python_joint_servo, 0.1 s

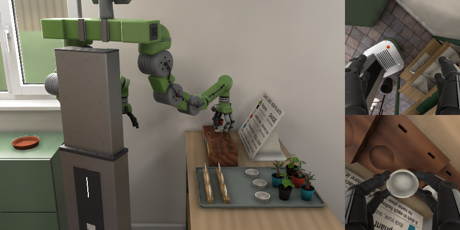R joints 16 27 21 58 129 136 48, 589 -344 112, -1 0 -100, 42 91 -1, 40, tips 19 -28 146, 18 28 146, -18 28 146, -18 -29 146. L joints -10 -48 68 92 122 145 -77, 340 150 117, 0 0 -100, 87 -49 0, 126, tips 18 74 147, 18 -74 147, -18 -74 147, -18 74 147. Torso joints 763. Base. Camera -1218 -906 797, 86 41 -31, 43 -90 -1
right.servo_j([0.278, 0.478, 0.368, 1.006, 2.246, 2.369, 0.835])
right.gripper.move(0.040)
right.move_thumb(0.019, -0.028, 0.146)
right.move_index(0.018, 0.028, 0.146)
right.move_middle(-0.018, 0.028, 0.146)
right.move_ring(-0.018, -0.029, 0.146)
left.servo_j([-0.181, -0.844, 1.186, 1.605, 2.135, 2.530, -1.337])
left.gripper.move(0.126)
left.move_thumb(0.018, 0.074, 0.147)
left.move_index(0.018, -0.074, 0.147)
left.move_middle(-0.018, -0.074, 0.147)
left.move_ring(-0.018, 0.074, 0.147)
torso.move(0.763)
base.move(0.000, 0.000, 0.000)

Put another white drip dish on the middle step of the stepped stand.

right.servo_j([0.256, 0.542, 0.309, 0.970, 2.300, 2.296, 0.908])
right.gripper.move(0.025)
right.move_thumb(0.019, -0.016, 0.143)
right.move_index(0.018, 0.012, 0.141)
right.move_middle(-0.018, 0.013, 0.142)
right.move_ring(-0.018, -0.013, 0.142)
left.servo_j([-0.181, -0.846, 1.186, 1.606, 2.135, 2.530, -1.338])
